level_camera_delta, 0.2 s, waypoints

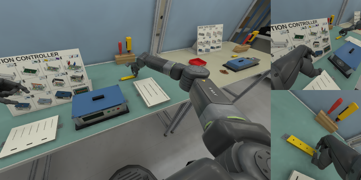R 1 478 660, -2 100 5, -39 -5 92, 6, tips 18 32 106, 18 62 108, 6 44 74, -10 40 66, -21 39 60. L -489 327 280, 64 77 3, 5 0 -100, 30, tips 15 -15 124, 15 -78 126, 6 -44 74, -10 -40 66, -22 -38 59. Base. Camera 502, 2 70 71, 100 -2 0

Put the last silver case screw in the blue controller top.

R499505501500500500499t500499500i500500500m500500500r500500500l500500500 L500500500500500500499t500501500i500500500m500500499r500500500l501500500 B500500500
